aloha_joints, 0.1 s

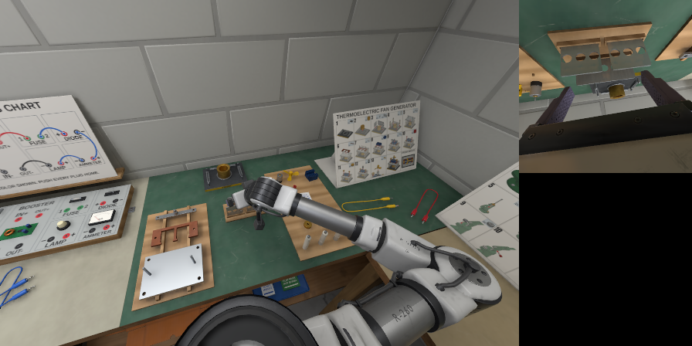R joints 84 83 -94 140 -124 61 44, 680 -27 76, 62 21 -76, -31 95 0, 110. Torso joints 661. Base. Camera 252 -13 591, 72 -11 -69, -15 -99 0
[1.470, 1.454, -1.634, 2.447, -2.168, 1.069, 0.776, 1.00, 0.661, 0.000, 0.000, 0.000]

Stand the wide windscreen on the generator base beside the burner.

[1.436, 1.428, -1.666, 2.412, -2.220, 1.064, 0.785, 1.00, 0.661, 0.000, 0.000, 0.000]
